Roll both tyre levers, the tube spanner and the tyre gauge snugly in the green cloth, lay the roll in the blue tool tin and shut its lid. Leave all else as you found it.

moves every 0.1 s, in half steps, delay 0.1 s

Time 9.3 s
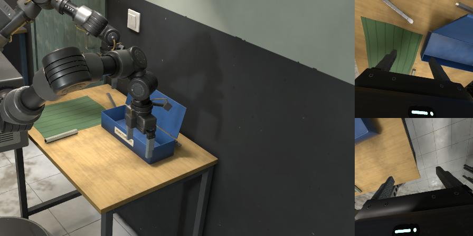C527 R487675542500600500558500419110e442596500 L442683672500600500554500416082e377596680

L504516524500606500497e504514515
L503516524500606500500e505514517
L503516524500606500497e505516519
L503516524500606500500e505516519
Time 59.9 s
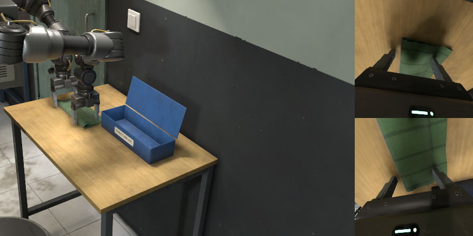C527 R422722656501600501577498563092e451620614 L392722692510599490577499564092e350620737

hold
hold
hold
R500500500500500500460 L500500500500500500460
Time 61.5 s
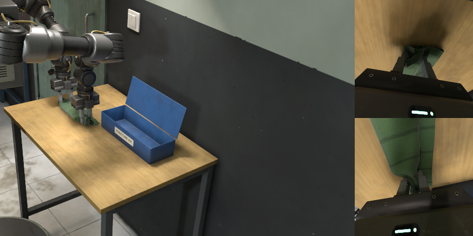C527 R422723656502600501577498564023e451620614 L392723692510599490577498564025e350621737

R500502500500500500490 L500500500500500500490
L500500500500500500490
R500502500500500500490 L499500498500500500490
R500500500500500500490 L499500498500500500490
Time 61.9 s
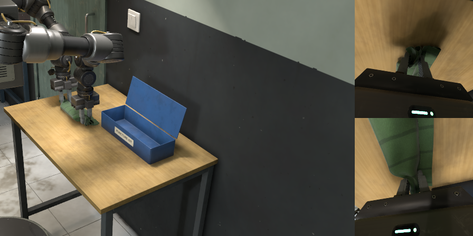C527 R422723656502600501577498564021e451620614 L392723692510599490577498564022e350621737

R500500500500500500490 L500500500500500500490
L500500500500500500490
L500500500500500500490
hold
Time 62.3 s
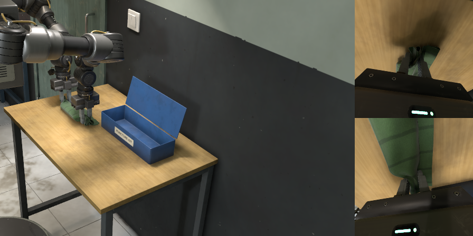C527 R422723656502600501577498564021e451620614 L392723692510599490577498564021e350621737

hold
hold
hold
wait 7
R500490500 L498488499
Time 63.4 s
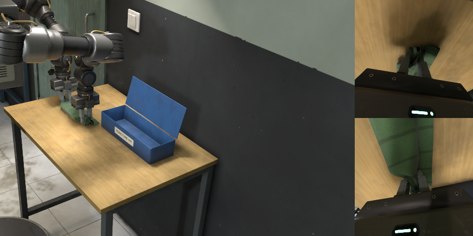C527 R422723656502600501577498564021e451620614 L392723692510599490577498563021e350621737

R500478500 L498478499
R502468499 L500468500
R501464498 L500462500
R501446498e509458502 L502444499
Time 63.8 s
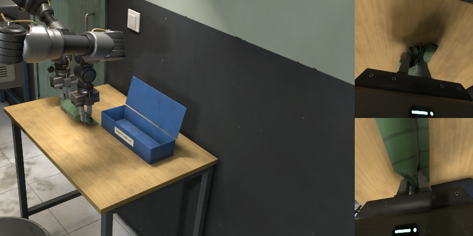C527 R422718656501600501577498564021e453617614 L392718692510599490577498564021e349617738

R503428495e514444498 L503428495
R511410487e522430490 L511412487
R518406474500502500500 L518406476
R527402463 L528402467501502502500e540424487
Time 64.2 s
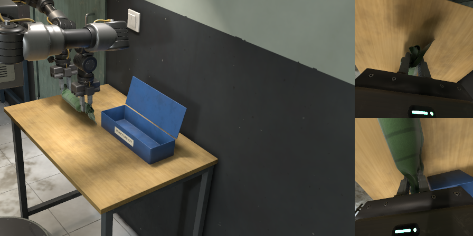C527 R424702654502600501577498564021e457605612 L394702690511599490577498564021e352606738

R529410461 L531408462
R526428466498502501500 L526428468
R518446476 L519446478
R508472490 L508474490
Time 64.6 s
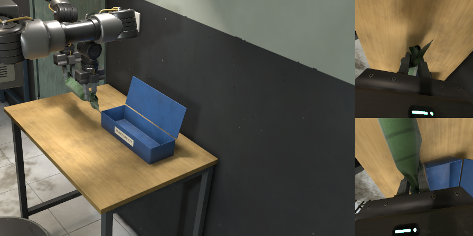C527 R429688647501600501578498563021e463594605 L399687683510599490578499563021e359595735

L501488498
hold
hold
hold
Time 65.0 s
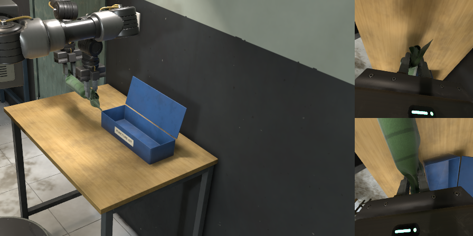C527 R429686648501600501578498563021e463593604 L400686683510599490578499563021e359594735

R499498498
R499498498
R499498498
R499498498
